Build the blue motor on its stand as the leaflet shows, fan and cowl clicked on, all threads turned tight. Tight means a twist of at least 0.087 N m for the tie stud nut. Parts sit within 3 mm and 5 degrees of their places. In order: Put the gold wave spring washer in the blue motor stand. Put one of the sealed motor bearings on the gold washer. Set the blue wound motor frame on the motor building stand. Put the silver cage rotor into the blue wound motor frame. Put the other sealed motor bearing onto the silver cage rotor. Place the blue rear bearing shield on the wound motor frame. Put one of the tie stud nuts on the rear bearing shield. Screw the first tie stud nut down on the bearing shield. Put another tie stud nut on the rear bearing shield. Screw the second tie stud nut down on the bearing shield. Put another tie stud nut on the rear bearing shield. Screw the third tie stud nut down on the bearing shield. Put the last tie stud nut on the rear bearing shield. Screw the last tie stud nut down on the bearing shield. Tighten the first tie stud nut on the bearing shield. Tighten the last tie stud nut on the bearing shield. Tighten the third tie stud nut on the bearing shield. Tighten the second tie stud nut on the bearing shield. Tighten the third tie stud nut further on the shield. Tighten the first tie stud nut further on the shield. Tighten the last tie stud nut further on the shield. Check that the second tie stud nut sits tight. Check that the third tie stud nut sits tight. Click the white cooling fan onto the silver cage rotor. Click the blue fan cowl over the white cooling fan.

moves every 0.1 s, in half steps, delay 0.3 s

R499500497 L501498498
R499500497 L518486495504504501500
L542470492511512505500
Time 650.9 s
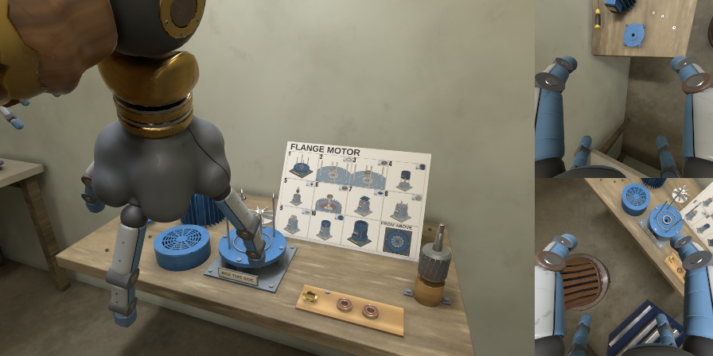C522 R465551339485588544594526479196t500390679i609500679m500609679r391500679e413510227 L314542493533589531546513412196t500610679i610500679m500390679r390500679e286483367

L567452489519520508500
L587438488526524512500
L600430487527528513500
L603428486527528513500
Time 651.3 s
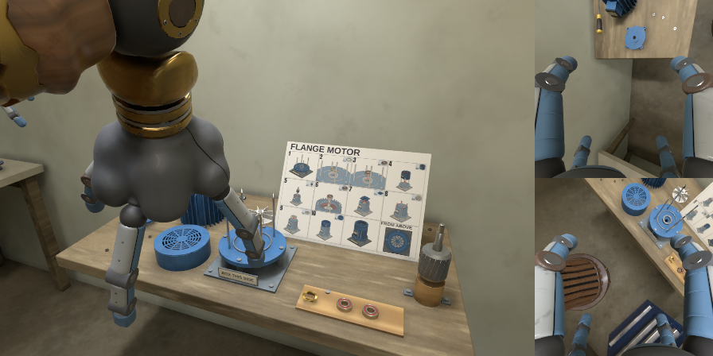C522 R464551339485588544594526479196t500390679i609500679m500609679r391500679e413510227 L320538492533588534541519411196t500610679i610500679m500390679r390500679e286484365

L604428487529528514500
L603430489529528514500
L601430488528528516500
L603430486527526518500
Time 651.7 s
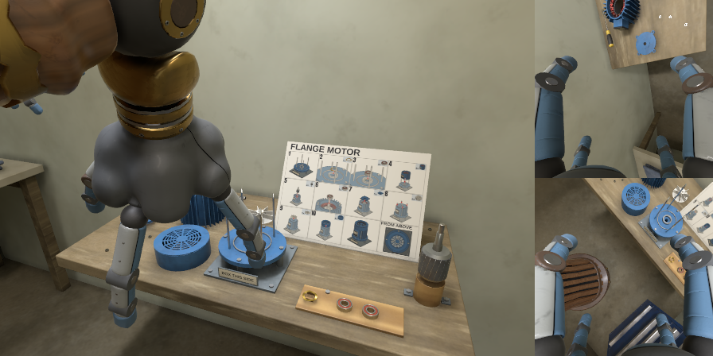C522 R465551339485588544594526479196t500390679i609500679m500609679r391500679e413510227 L342523490532583545519541411196t500610679i610500679m500390679r390500679e287485362

L604428485528526519500
L603428486528526519500
L603428486528524519500
L603430486528524519500
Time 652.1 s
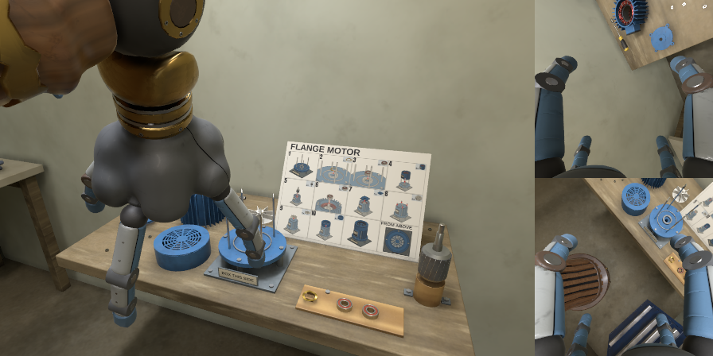C522 R465551339485588544594526479196t500390679i609500679m500609679r391500679e413510227 L364507489531577555494560420196t500610679i610500679m500390679r390500679e288485366

L603430486529522522500
L603428486528522523500
L603428486528522523500
L603428486529520524500
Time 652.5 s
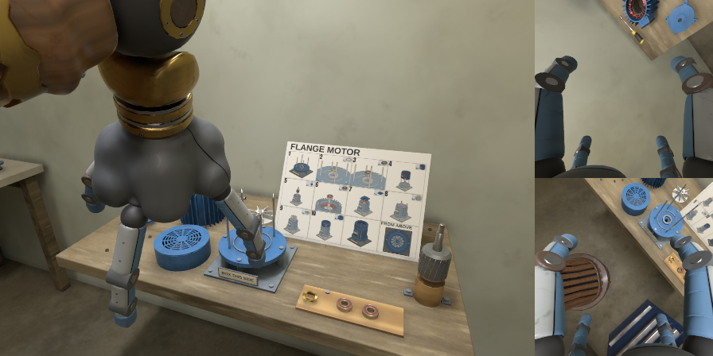C522 R465551339485588544594526479196t500390679i609500679m500609679r391500679e413510227 L387492487531569565470572437196t500610679i610500679m500390679r390500679e290483378

L603428486529520524500
L603428486529520524500e570474594
L601430485528518526500e585484585
L599432484527516525500e596490576
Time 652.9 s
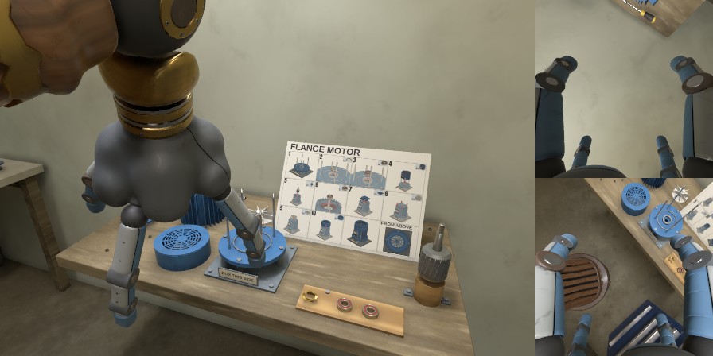C522 R465551339485588544594526479196t500390679i609500679m500609679r391500679e413510227 L409476485530560574448575460196t500610679i610500679m500390679r390500679e297477398

L583440488523512523500e587494560
L562454490518510517500e565486547
L536472493512506510500e532482531
L512488493
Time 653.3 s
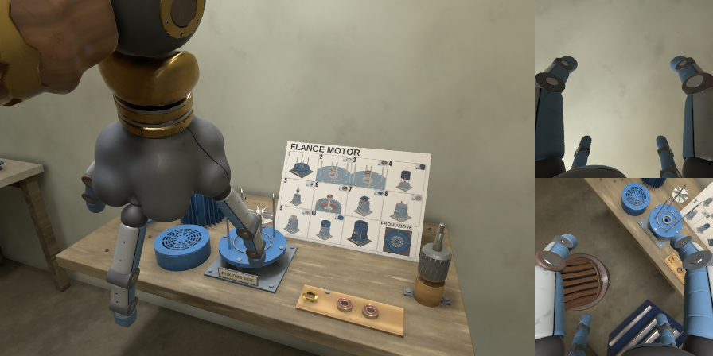C522 R465551339485588544594526479196t500390679i609500679m500609679r391500679e413509227 L431461483529551581430569482196t500610679i610500679m500390679r390500679e315472418

hold
hold
hold
L502498497
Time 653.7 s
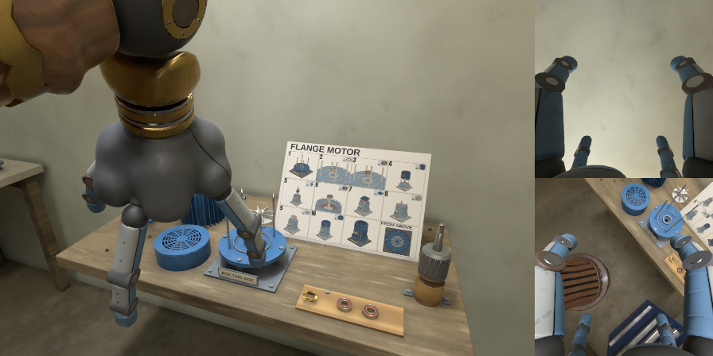C522 R465551339485588544594526479196t500390679i609500679m500609679r391500679e412509227 L438456482528547583424565489196t500610679i610500679m500390679r390500679e324469426

hold
L503496495
L502496494
hold
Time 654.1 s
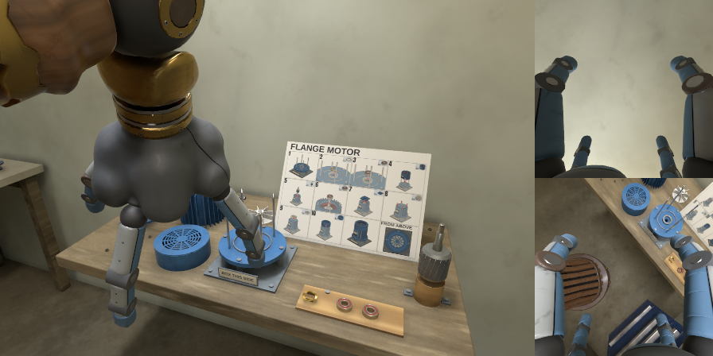C522 R465551339485588544594526479196t500390679i609500679m500609679r391500679e413509227 L438456482529547583425565489196t500610679i610500679m500390679r390500679e324469426

hold
L499498494e504512493
Le518534481
Le526548472
Le529550467
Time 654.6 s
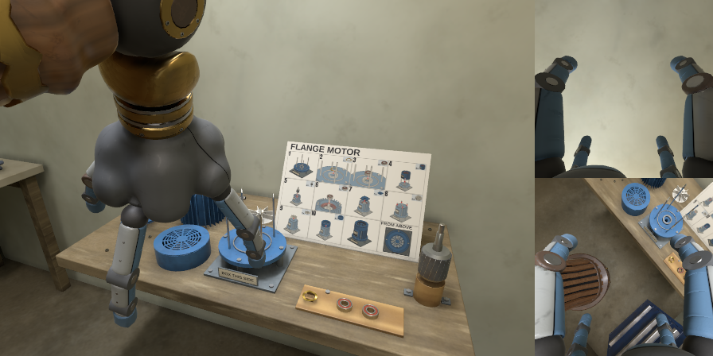C522 R465551339485588544594526479196t500390679i609500679m500609679r391500679e413509227 L438456482529547583425565489196t500610679i610500679m500390679r390500679e325469426

Le530548465
Le532546466
Le535544465
Le535542465
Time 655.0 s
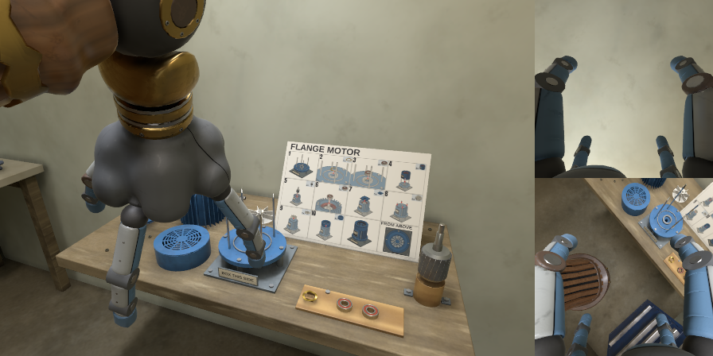C522 R465551339485588544594526479196t500390679i609500679m500609679r391500679e413510227 L438456482529547583425565489196t500610679i610500679m500390679r390500679e329477420

Le536540467
Le535536468
hold
hold
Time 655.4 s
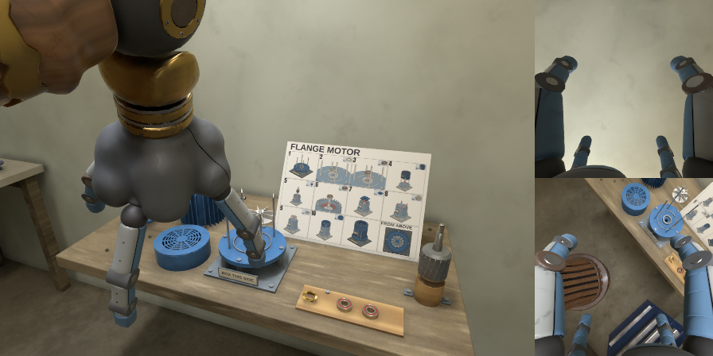C522 R465551339485588544594526479196t500390679i609500679m500609679r391500679e413509227 L438456482529548583425565489196t500610679i610500679m500390679r390500679e337487413

hold
hold
hold
hold
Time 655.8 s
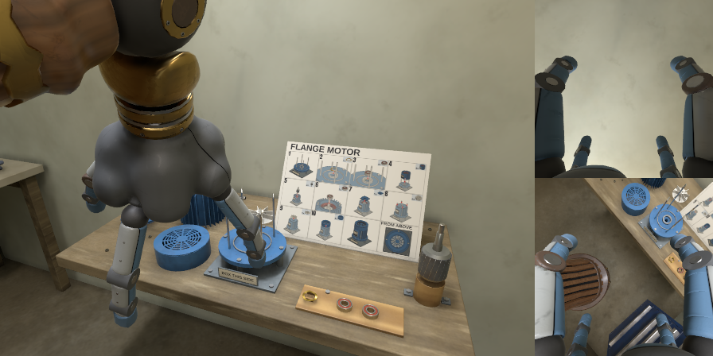C522 R465551339485588544594526479196t500390679i609500679m500609679r391500679e413510227 L438456482529547583425565489196t500610679i610500679m500390679r390500679e341491409

hold
hold
hold
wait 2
L498498496
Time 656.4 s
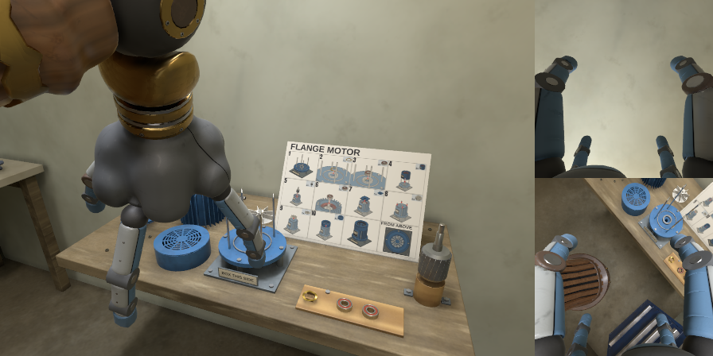C522 R465551339485588544594526479196t500390679i609500679m500609679r391500679e413510227 L438456482529547583425565489196t500610679i610500679m500390679r390500679e341491409

L498502496
L499506494
L497508493499500502500
L496508492
L494512494497500501500
L494516494496498502500
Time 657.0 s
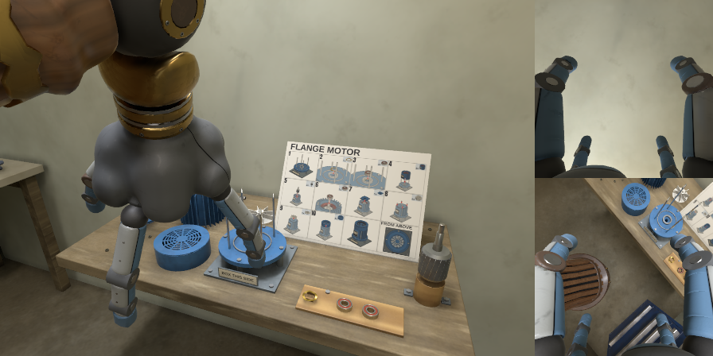C522 R465551339485588544594526479196t500390679i609500679m500609679r391500679e413510227 L438457482529547583425565489196t500610679i610500679m500390679r390500679e341492408

L493518493
L494520491498500503500e491504492
L492522490496500502500e488502492
L489524491496500502500e489504488
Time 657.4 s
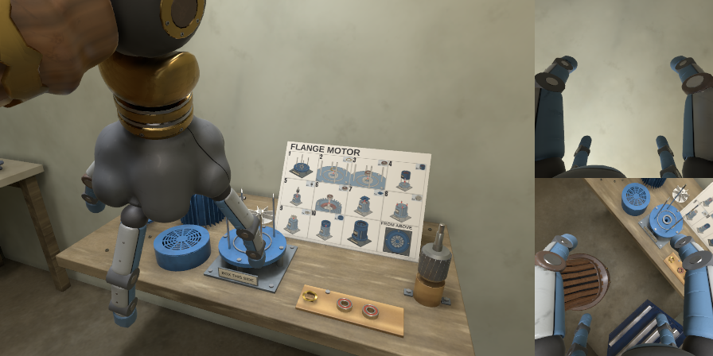C522 R465551339485588544594526479196t500390679i609500679m500609679r391500679e413510227 L437460481528549583424564488196t500610679i610500679m500390679r390500679e340493406

L491526489495500504500e491506489
L491528489495498504500e491504489
L492532487493498503500e490506486
L489534488493500503500e489508483
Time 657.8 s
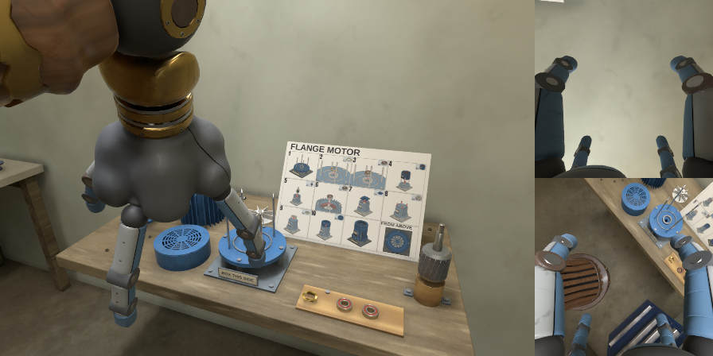C522 R465551339485588544594526479196t500390679i609500679m500609679r391500679e413510227 L435466480527552581423562486196t500610679i610500679m500390679r390500679e338495403

L488536485493500503500e488508482
L488536482493498503500e488508482
L488538482492498504500e491508482
L488540482492500504500e491508482
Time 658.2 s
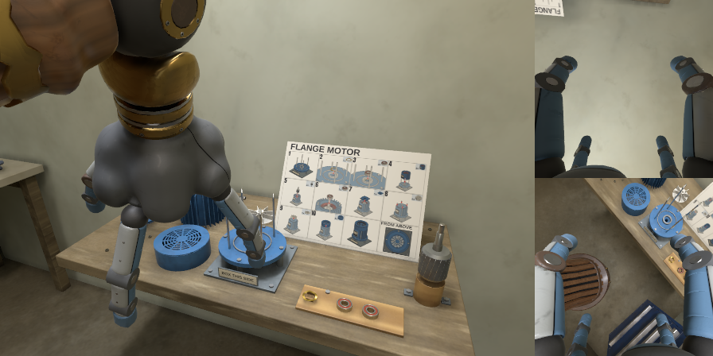C522 R465551339485588544594526479196t500390679i609500679m500609679r391500679e413510227 L433473479525556579421559483196t500610679i610500679m500390679r390500679e335496400

L489542481491500503500e488508478
L491544477491500503500e489510476
L489544476491500503500e492510476
L489544473491498503500e490510475
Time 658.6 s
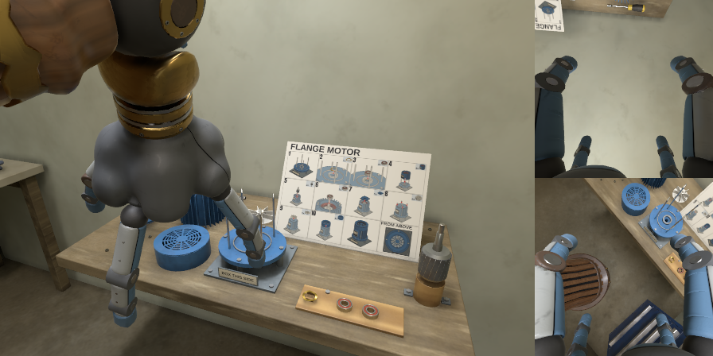C522 R465551339485588544594526479196t500390679i609500679m500609679r391500679e413510227 L430482475523560576420556479196t500610679i610500679m500390679r390500679e332498395

L490544472491498503500e492510473
L491546470489500502500
L491546470489500502500
L492546468489500502500
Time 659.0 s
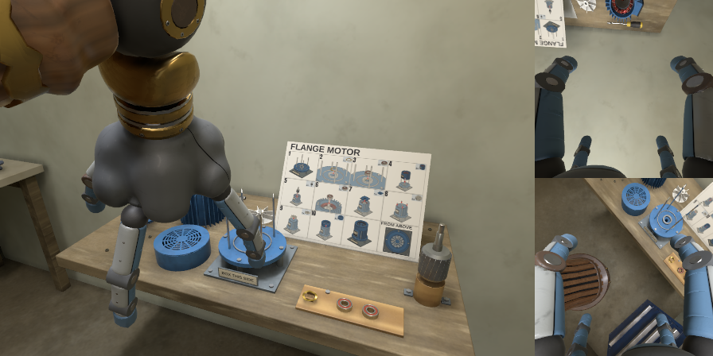C522 R465551339485588544594526479196t500390679i609500679m500609679r391500679e413510227 L428493471521566572419553475196t500610679i610500679m500390679r390500679e330501389

L494546465489500502500e499514468
L497546465489500502500e503516466
L499544461488498499500e503514466
L500542460488498499500e504512464
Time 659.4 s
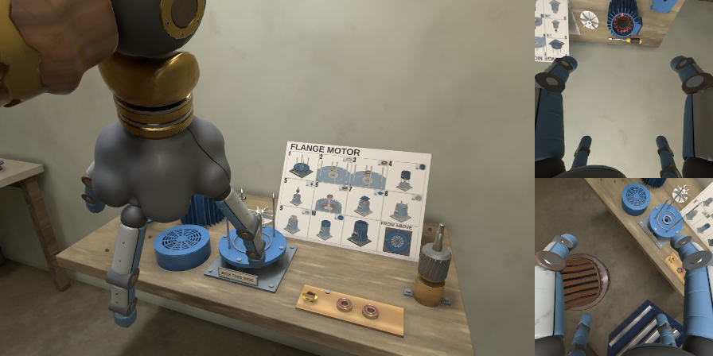C522 R465551339485588544594526479196t500390679i609500679m500609679r391500679e413509227 L426504465520571567418550471196t500610679i610500679m500390679r390500679e328503382

L502542458487500501500e507512464
L504540457488502499500e507512464
L507538457488500499500e510514463
L510536456488500499500e514514464
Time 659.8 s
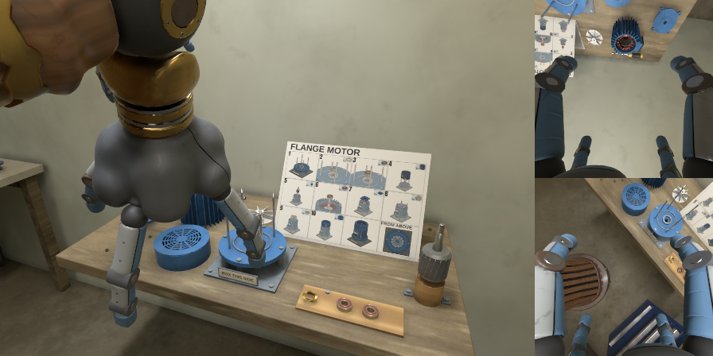C522 R465551339485588544594526479196t500390679i609500679m500609679r391500679e413510227 L426514457520576562419548467196t500610679i610500679m500390679r390500679e327506374

L513534456488500497500e515512462
L514532457488500497500e515512462
L517528456489500498500e519512464
L520526456489502498500e522512464
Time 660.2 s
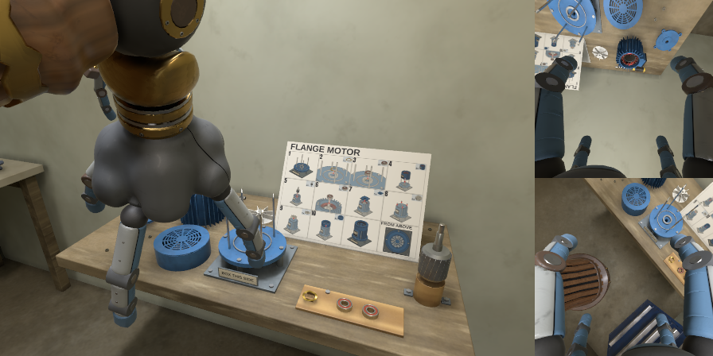C522 R465551339485588544594526479196t500390679i609500679m500609679r391500679e413510227 L428523448520581555419545463196t500610679i610500679m500390679r390500679e329508366

L524524456489502495500e523512465
L527520456489500495500e525512466
L529516457489500495500e525510469
L532512459490502493500e527508470
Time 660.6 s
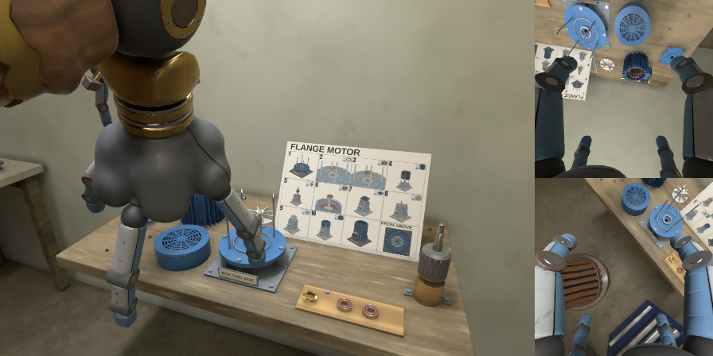C522 R465551339485588544594526479196t500390679i609500679m500609679r391500679e413510227 L431530439523585548420544460196t500610679i610500679m500390679r390500679e331510358

L533508462493502493500e527508470
L534504463493502493500e529508474
R499498497 L536502464493502493500e533508476
L538500468493502493500e533506479
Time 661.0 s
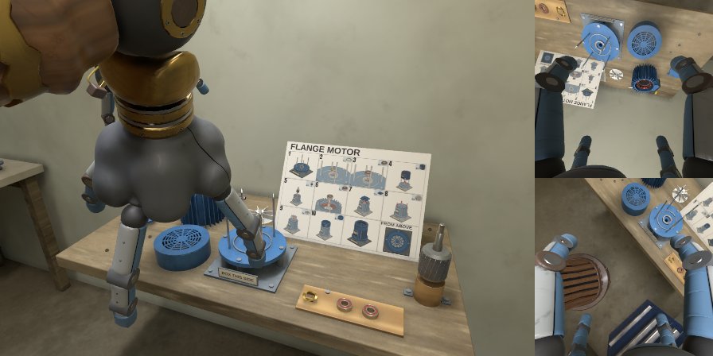C522 R465551339485588544594526479196t500390679i609500679m500609679r391500679e413510227 L438534430527587541421545457196t500610679i610500679m500390679r390500679e336512351

L542496470493502493500e534506482
L542492473494502491500e534506484
L543488475496502492500e533506486
L542486477496502492500e534504489
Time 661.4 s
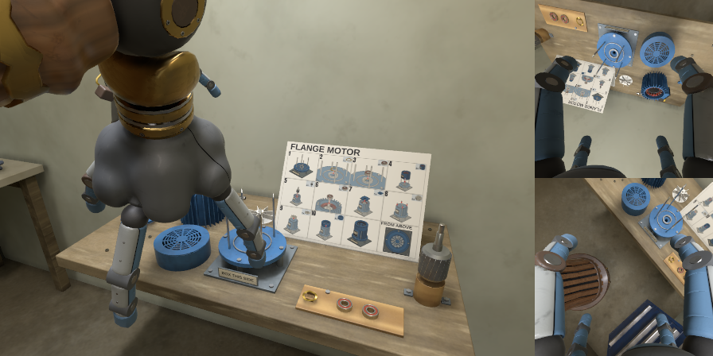C522 R465551339485588544594526479196t500390679i609500679m500609679r391500679e413510227 L446535422532587537423547456196t500610679i610500679m500390679r390500679e343514346

L543482478497502491500e533502490
L543480483497502491500e533502493
L542478487499502490500e534502496
L543476490499504490500e532502499
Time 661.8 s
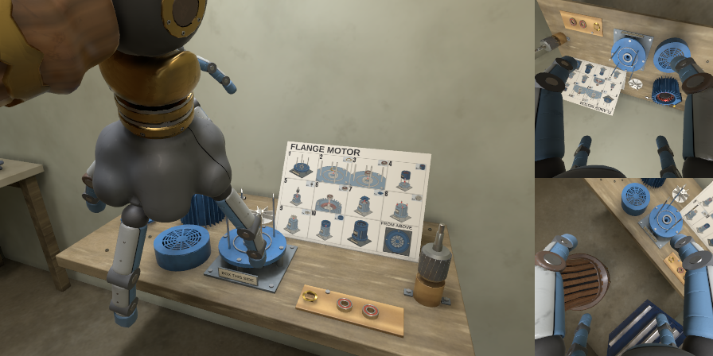C522 R465551339485588544594526479196t500390679i609500679m500609679r391500679e413510227 L456533417538587533426549455196t500610679i610500679m500390679r390500679e350515343

L542474492499504490500e534502503
L540472493500502493500e533500505
L538470497501502491500e531500508
L537468498501502491500e529498510
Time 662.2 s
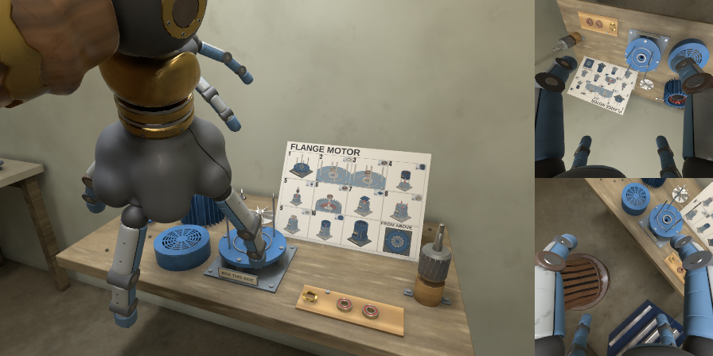C522 R465551339485588544594526479196t500390679i609500679m500609679r391500679e413510227 L466529414544584531428554456196t500610679i610500679m500390679r390500679e357516342

L535470502503504492500e528500512
L533468505504504493500e526498515
L531468504504502493500
L530468505504502493500
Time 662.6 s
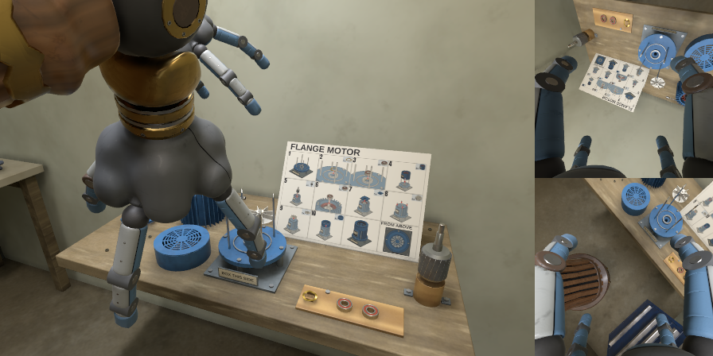C522 R465551339485588544594526479196t500390679i609500679m500609679r391500679e413510227 L475522414550581531431558457196t500610679i610500679m500390679r390500679e364516343

L526470508504504493500
L525468509504504493500
L522470510506502494500
L521472512507502497500e513496528
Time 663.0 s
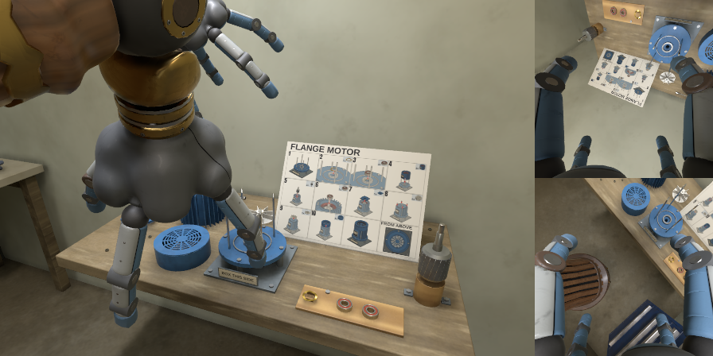C522 R465551339485588544594526479196t500390679i609500679m500609679r391500679e413510227 L483516415554578532433563460196t500610679i610500679m500390679r390500679e369515347

L518474512507502497500e510496533
L517474518507502497500e509496537
L517470521508504498500e508496542
L513474520508504498500e505496539
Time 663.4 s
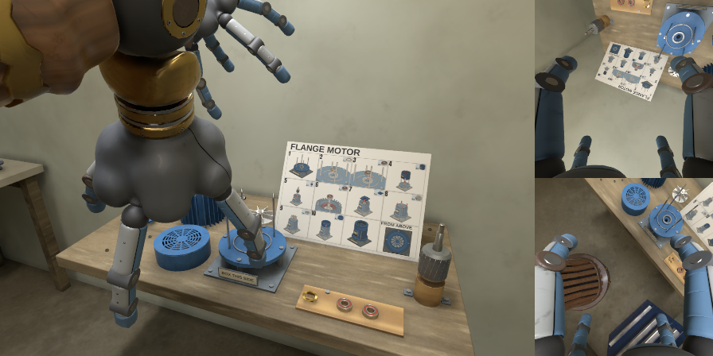C522 R465551339485588544594526479196t500390679i609500679m500609679r391500679e413509227 L488510418557575534434566464196t500610679i610500679m500390679r390500679e373514350

L508480517508502498500e502496530
L506484513507502500500e500496526
L504486512507502500500e498496528
L501490513507502500500e496496528
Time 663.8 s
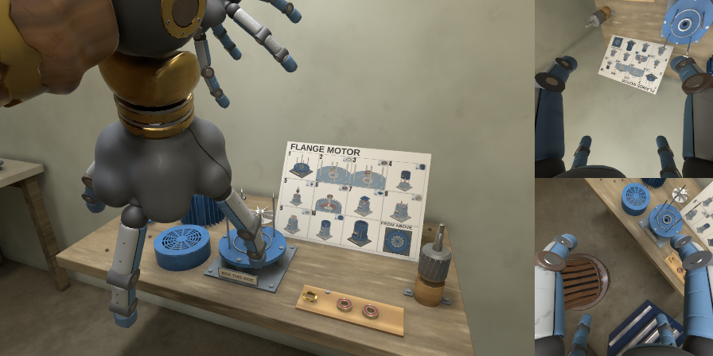C522 R465551339485588544594526479196t500390679i609500679m500609679r391500679e413509227 L492505422559572536434569469196t500610679i610500679m500390679r390500679e374514358

L500490514506502502500e495496530
L497492515506504502500e495494530
L496498514505504503500e490494527
L493500514505502503500e488494528
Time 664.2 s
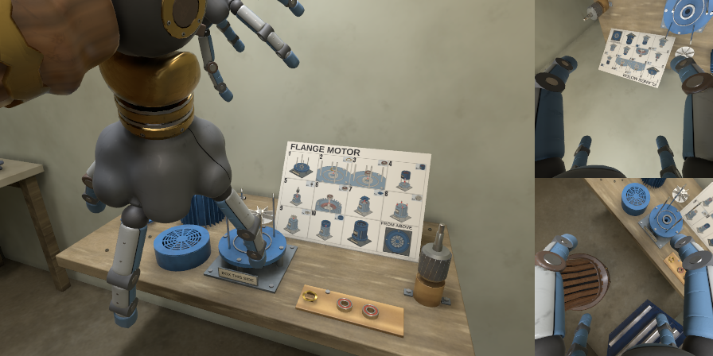C522 R465551339485588544594526479196t500390679i609500679m500609679r391500679e413510227 L493502425559570540434570473196t500610679i610500679m500390679r390500679e374513363

L491500513505500503500e487494527
L491504513505500503500e485496526
L490506512507502504500e483494525
L488508511506502506500e483494525
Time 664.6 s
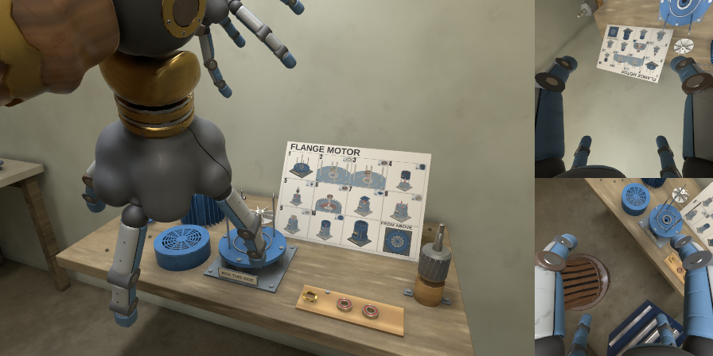C522 R465551339485588544594526479196t500390679i609500679m500609679r391500679e413509227 L493502429558570541432570478196t500610679i610500679m500390679r390500679e372512369

L486508510504502505500e483494525
L486510510504502505500e482494524
L483512511504502505500e481494521
L483514508503500507500e480494520
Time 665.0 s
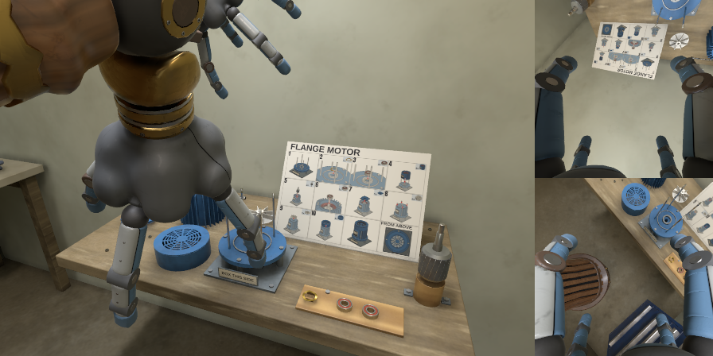C522 R465551339485588544594526479196t500390679i609500679m500609679r391500679e413509227 L491503432556570544429568481196t500610679i610500679m500390679r390500679e368511374

L481516507503500507500e480494520
L481516507503502507500e478494519
L481518507503502507500e479494517
L481518507503500507500e479494517
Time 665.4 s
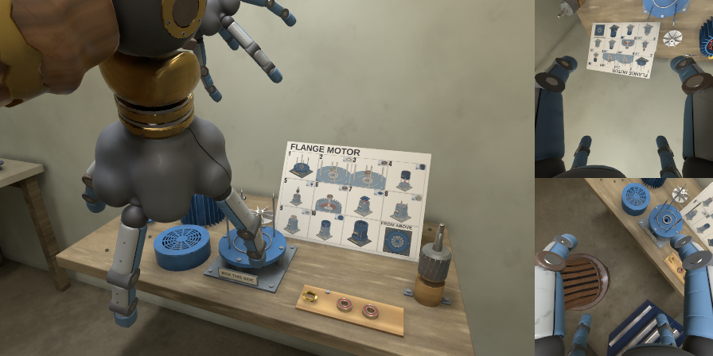C522 R465551339485588544594526479196t500390679i609500679m500609679r391500679e413509227 L487506435554571546426566484196t500610679i610500679m500390679r390500679e364510377

L479518506503500507500e480494516
L479518506501500506500e481496514
L481518504501500506500e481496514
L479520503501500506500e480494513
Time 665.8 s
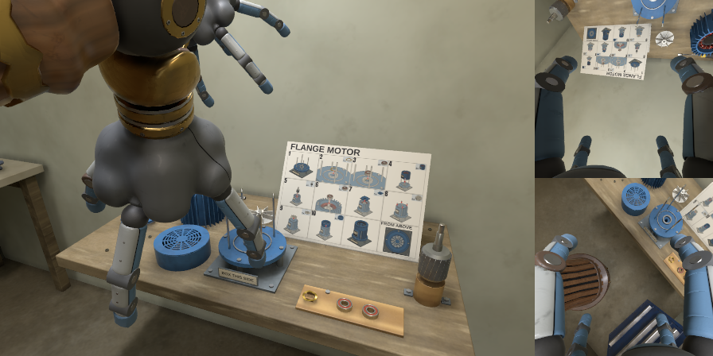C522 R465551339485588544594526479196t500390679i609500679m500609679r391500679e413509227 L483510437551572547423563486196t500610679i610500679m500390679r390500679e359509380

L479520503501500506500e482494509
L480518501500500507500e484494509
L480516501500502507500e484496509
L480516501501502506500e484496506
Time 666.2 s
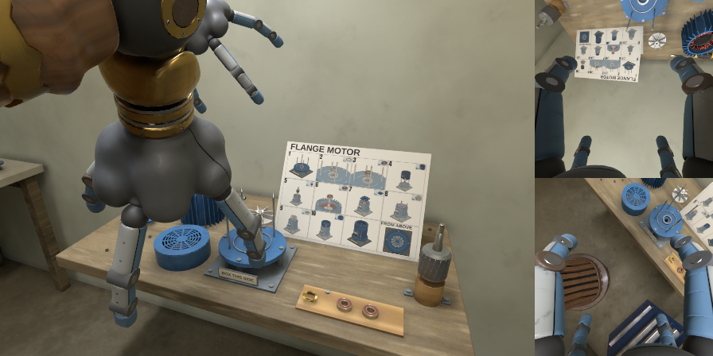C522 R465551339485588544594526479196t500390679i609500679m500609679r391500679e413510227 L479515439548574548421560487196t500610679i610500679m500390679r390500679e354508382

L481516500499500504500e485498504
L482516498499500504500e487496506
L484516499499500504500e488496504
L484514499499500504500e491496503
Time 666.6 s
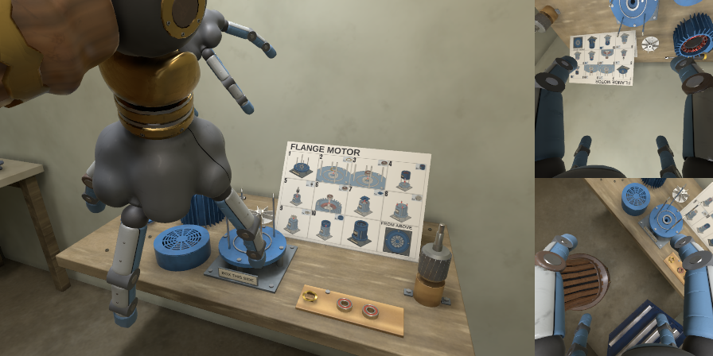C522 R465551339485588544594526479196t500390679i609500679m500609679r391500679e413510227 L475519440545575548418556488196t500610679i610500679m500390679r390500679e350507383

L485512497499500504500e491498503
L487510498e491498503
L488510497501500503500
L487510498501500503500
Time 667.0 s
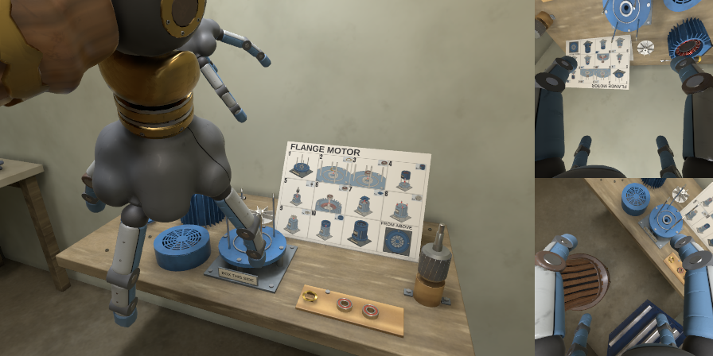C522 R465551339485588544594526479196t500390679i609500679m500609679r391500679e413509227 L471523440542577548416554488196t500610679i610500679m500390679r390500679e347507383

L489508498501500503500
L492506497501500503500
L492504497
L493504496499500502500
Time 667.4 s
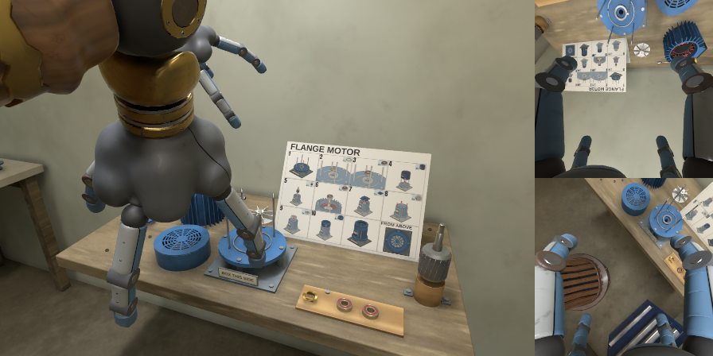C522 R465551339485588544594526479196t500390679i609500679m500609679r391500679e413510227 L468526440541578548415552488196t500610679i610500679m500390679r390500679e344506384

L495502497
hold
hold
hold
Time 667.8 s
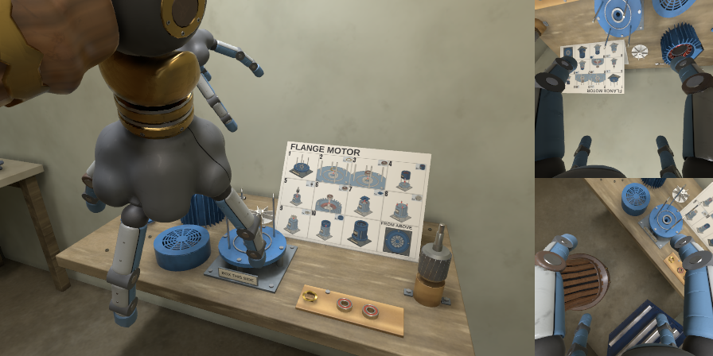C522 R465551339485588544594526479196t500390679i609500679m500609679r391500679e413510227 L467527440540578548415551488196t500610679i610500679m500390679r390500679e343506384

hold
L498498496
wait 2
R516482515502490501500t500502500i499500500m500499500r501500500 L478476505504498501500
R536464536503480499500t500507500i493500500m500493500r507500500 L459454511508498498500
R551448553504472501500t500512500i488500500m500488500r512500500 L452442518511498498500
R559438563506466502500t500511500i489500500m500489500r511500500 L450440517511498498500
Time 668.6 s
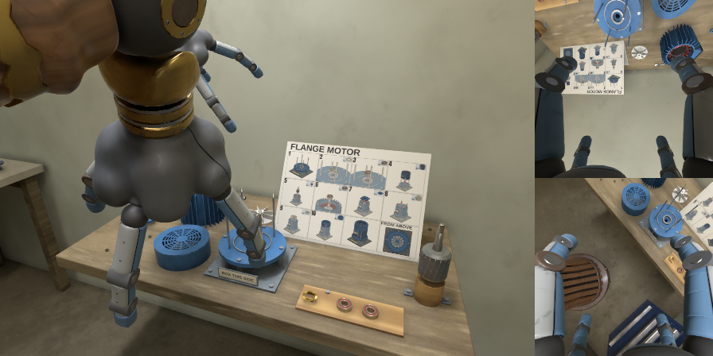C522 R465551339484588544594527480196t500390679i609500679m500609679r391500679e413510227 L466527440539578548414550488196t500610679i610500679m500390679r390500679e343506384

R566430567507460500500t500508500i489500500m500489500r511500500 L447438518511498498500
R565428565508460498500t500505500i489500500m500489500r511500500 L447440518511498498500
R548446544507470497500t500505500i489500500m500489500r511500500 L462454511508498498500
R524470518504482498500t500506500i489500500m500489500r511500500 L479474503506500499500
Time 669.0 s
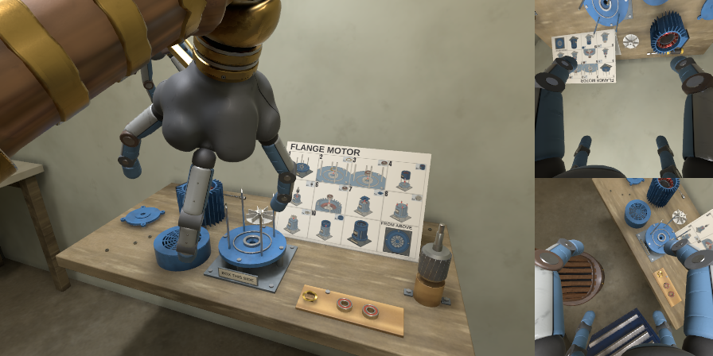C522 R476539352474587543596527503174t500403679i597500679m500597679r403500679e430515243 L455514444540573555416553491196t500610679i610500679m500390679r390500679e335503386

R508484506504490498500t500507500i489500500m500489500r511500500 L489486498
R508486503504494498500t500508500i489500500m500489500r511500500 L491488496503500499500
R509486504503492499500t500508500i489500500m500489500r511500500 L491488499
R511486505503492499500t500509500i489500500m500489500r511500500 L492490502503498499500
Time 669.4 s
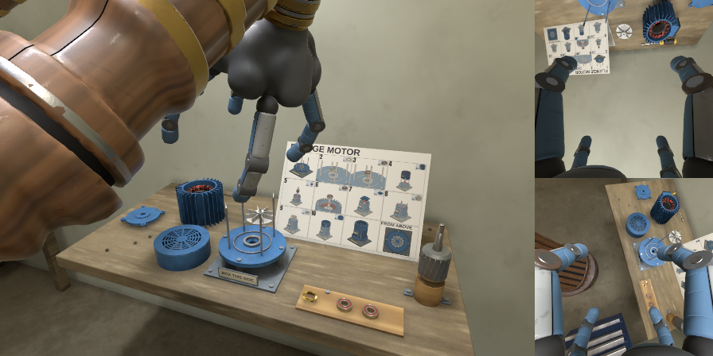C522 R485530360467585540594525523153t500411679i583500679m500583679r417500679e447515259 L449506448541570559416554493196t500610679i610500679m500390679r390500679e327500388

R512486508503492499500t500509500i488500500m500488500r512500500 L493490503
R512486508502492497500t500509500i488500500m500488500r512500500 L493490500503500499500
R511486505502492497500t500509500i488500500m500488500r512500500 L491488499
R508486503503492499500t500511500i495500500m500495500r505500500 L489488498
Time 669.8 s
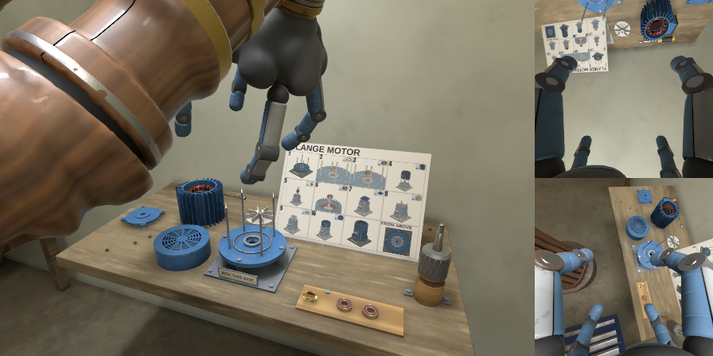C522 R487527362466585540593524529129t500421679i570500679m500570679r430500679e450514262 L447504448540569560417555494196t500610679i610500679m500390679r390500679e325499388

R509484504503492499500t500512500i494500500m500494500r506500500 L491486499503500499500
R510484507503492499500t500512500e528494512 L491488499
R510486507504492498500t500503499i493500499m500493499r507500499e536494504 L491488499
R514486504502490497500t500515496i476500493m500476493r524500493e540494500 L490488501503500499500
